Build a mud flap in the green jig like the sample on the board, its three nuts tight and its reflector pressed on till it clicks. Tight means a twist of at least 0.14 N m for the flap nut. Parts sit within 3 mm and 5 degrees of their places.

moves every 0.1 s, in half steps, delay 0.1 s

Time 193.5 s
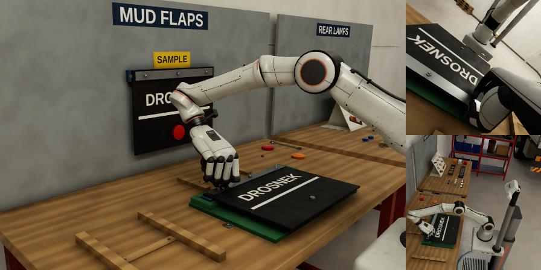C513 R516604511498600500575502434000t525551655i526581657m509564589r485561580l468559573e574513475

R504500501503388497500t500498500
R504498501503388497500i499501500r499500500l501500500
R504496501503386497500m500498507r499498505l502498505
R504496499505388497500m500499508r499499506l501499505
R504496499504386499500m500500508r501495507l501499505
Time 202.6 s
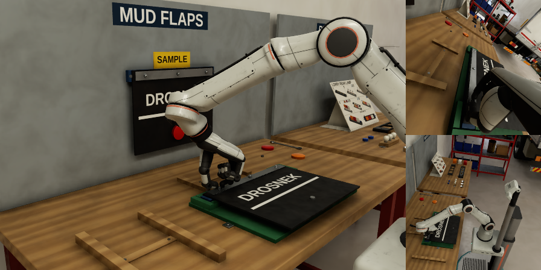C513 R517604511499600501593501537000t524552655i526580657m509563594r486559584l469558576e579496455

R500502498496612501500
R500502498496612501500t502511495i502489494m500500498r500502498l500500498
R500502498497612503500
R500502500497610503500m500500498r499501498l500501499
R500502500497602503500
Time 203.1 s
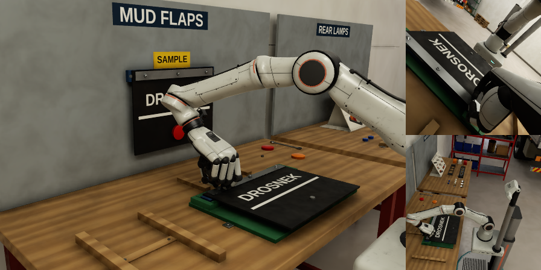C513 R516604511500600501578501437000t525552655i526580657m509563591r486561581l469559573e571513472

R500502500497584503500
R500502500497550505500
hold
hold
R502498500500500500500
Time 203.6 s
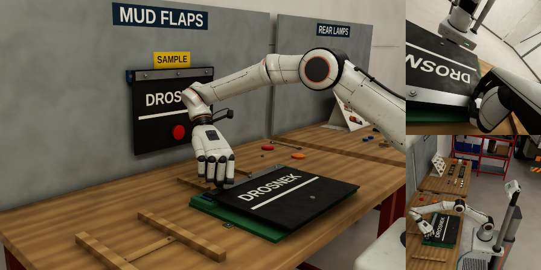C513 R516604511500600500538500408000t525552655i526580657m509564589r485561580l469560573e577511478

hold
hold
hold
hold
R502500500500482502500t501506497i501494497
R501502498500464502500t500499500i500499500
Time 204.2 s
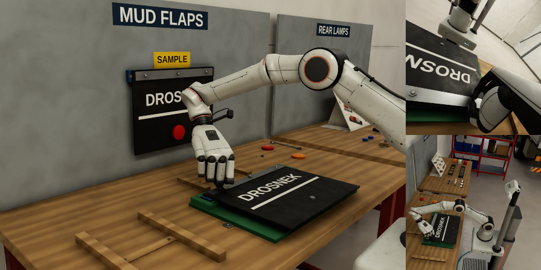C513 R516604511500600500539500408000t525552655i526580657m509564589r485561580l469560573e577511478

R501502498500446500500i500501500
R502502500500430500500t500498500i500502500
R502500500502412500500t500497500i500503500
R504500499503396497500t500499500r501500500l499500500
R504498499503388497500i500501500
